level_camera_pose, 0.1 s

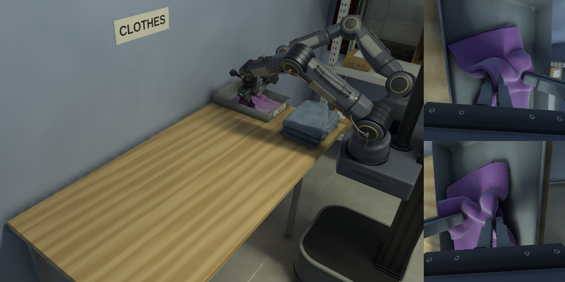R 256 793 1651, -46 86 -22, 46 44 77, 6. L 201 791 1583, 10 86 50, 64 -44 63, 7. Base. Camera 842, 2 55 84, 100 -3 0
R564698663454586478546544577006 L550698646510586550564456563007 B500500500

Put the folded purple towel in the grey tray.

R565700662459588476548543577023 L551699645512588546562457566023
